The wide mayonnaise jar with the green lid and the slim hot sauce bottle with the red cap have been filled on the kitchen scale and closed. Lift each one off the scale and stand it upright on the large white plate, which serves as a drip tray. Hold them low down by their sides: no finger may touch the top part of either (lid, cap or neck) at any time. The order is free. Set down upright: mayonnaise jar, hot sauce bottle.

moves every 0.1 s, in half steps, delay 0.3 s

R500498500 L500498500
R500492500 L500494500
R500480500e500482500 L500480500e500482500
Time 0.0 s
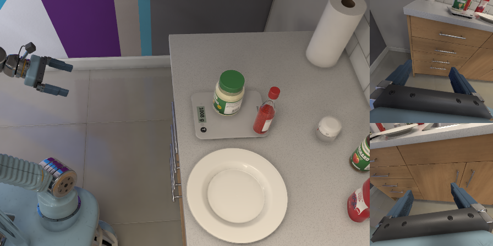C557 R449760280586542528531498405094e326758286 L416754458590543502502500400094e361746379

R502464500e500464500 L502464500e500464500
R502450500e502452500 L502450500e500454500
R502444500e502452500 L502444500e502454502
R500444502e502454500 L500444500e502454502
R500452502e500456500 L500452502e500456502
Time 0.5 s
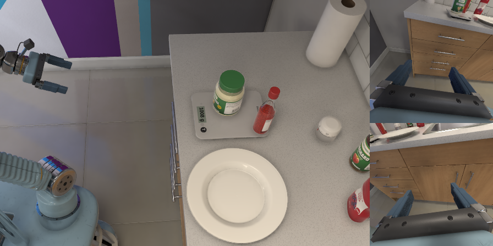C557 R449755280586542528531498405094e326754286 L416749458590543502502500400094e361743379

R500456500e500458500 L500456502e500456500
R500460500e498458500 L502460500e500458500
R502470500e496462500 L502470500e498460496
hold
hold
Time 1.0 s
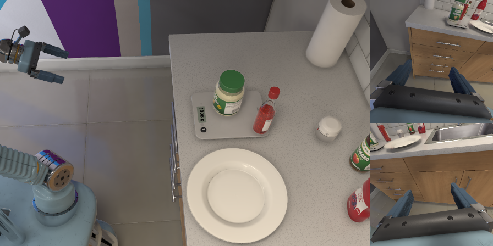C557 R449743280586542528531498405094e326743287 L415736458590543502502500400094e361731380

R500498500
hold
hold
L519492496500502500500
L541486492500504500500
L562480487500506500500
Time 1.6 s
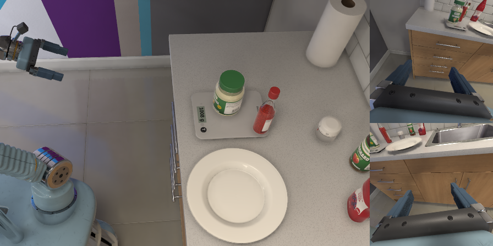C557 R449740280586542528531498405094e326738286 L416734458590543502502500400094e361726379

L576474484500508500500
L589470482500510500500
L601468481500512498500
L603466479500512498500
L607466478500512498500
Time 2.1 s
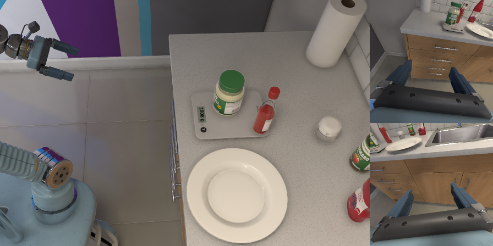C557 R449740280586542528531498405094e326738286 L427730456590543498498500400094e364724380

L607470478500512498500
L607474478500512498500
L607476478498512498500
L609478478498510498500e542482535
L609482478500510498500
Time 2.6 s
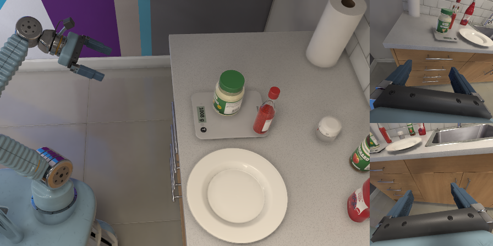C557 R450740280586542528531498405094e326738286 L453723450590543489488500401094e371720387

L611486478500512498500
L609490478500512496500
L609490478500512496500
L603492477500510498500
L595492480500510498500
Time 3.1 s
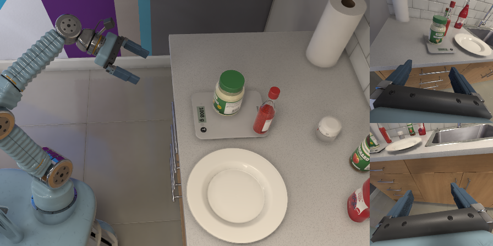C557 R450740280586542528531498405094e326738286 L481719444588542479478499403094e381716397

L584492483500508498500
L574492486500506498500
L560494488500504498500
L547494493
L535494496
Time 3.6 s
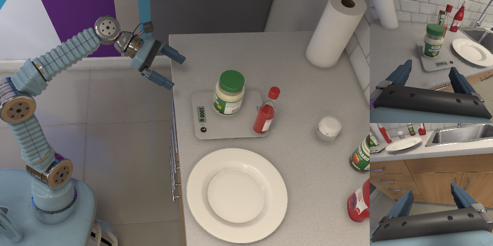C557 R450740280586542528531498405094e326738286 L506717439586542471468500405094e393715411

L525496495
L517498496
L510500497
hold
hold
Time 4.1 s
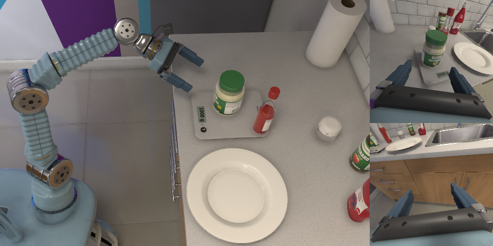C557 R450740280586542528531498405094e326738286 L518717437586541470467500406094e400716419

hold
hold
hold
L498494500500502500500
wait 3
L511504493
